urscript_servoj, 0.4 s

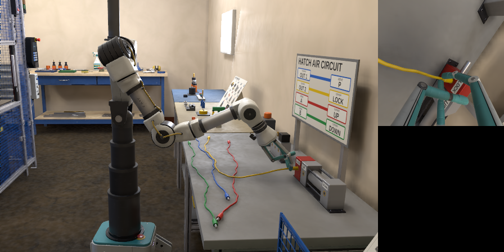R joints 28 2 2 88 7 -79 -9, 738 -278 51, 59 8 -80, 79 10 60, 34, tips 0 53 154, 8 4 200, -8 4 200. Torso joints 422. Base. Camera 401 -1666 545, -5 97 -23, 100 5 1
servoj([0.4920, 0.0380, 0.0344, 1.5419, 0.1197, -1.3874, -0.1500])
rq_move(205)
set_thumb([0.000, 0.053, 0.154])
set_index([0.008, 0.004, 0.200])
set_middle([-0.008, 0.004, 0.200])
set_torso([0.422])
set_base([0.000, 0.000, 0.0000])

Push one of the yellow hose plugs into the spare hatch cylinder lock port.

servoj([0.4912, 0.0379, 0.0353, 1.5433, 0.1206, -1.3882, -0.1503])
rq_move(171)
set_thumb([0.000, 0.053, 0.155])
set_index([0.022, 0.012, 0.199])
set_middle([-0.023, 0.012, 0.199])
set_base([0.000, 0.000, -0.0001])
